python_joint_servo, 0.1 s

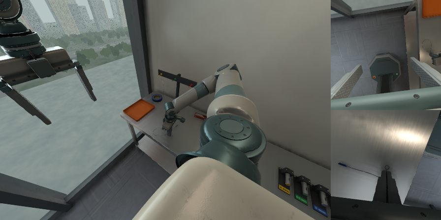R joints 78 80 -119 121 64 -57 42, 374 -469 33, 0 0 -100, -13 99 0, 1. L joints 122 4 -96 89 -58 88 -98, 514 -95 497, 0 0 -100, 0 -100 0, 128. Torso joints 811. Camera 105 -69 741, 44 -58 -69, -79 -61 0
right.servo_j([1.353, 1.391, -2.069, 2.104, 1.121, -0.996, 0.726])
right.gripper.move(0.001)
left.servo_j([2.134, 0.073, -1.678, 1.545, -1.009, 1.532, -1.710])
left.gripper.move(0.128)
torso.move(0.811)

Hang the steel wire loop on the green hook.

right.servo_j([1.366, 1.402, -2.059, 2.119, 1.135, -1.019, 0.719])
right.gripper.move(0.005)
left.servo_j([2.134, 0.073, -1.678, 1.544, -1.009, 1.532, -1.711])
